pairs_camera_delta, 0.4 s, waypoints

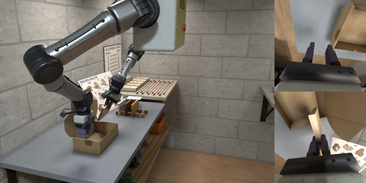R -177 85 1420, -41 83 37, -86 -48 14, 10. L -248 199 1119, 1 96 26, 30 -25 92, 34. Base. Camera 639, -1 -96 -27

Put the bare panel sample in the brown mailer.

R: position x=-52 y=+52 z=-101 rotation rx=+2.3 ry=-2.6 rz=+7.7 grip=-10 | L: position x=+0 y=+0 z=+0 | base forward=+0 left=+0 turn_left=+0.0
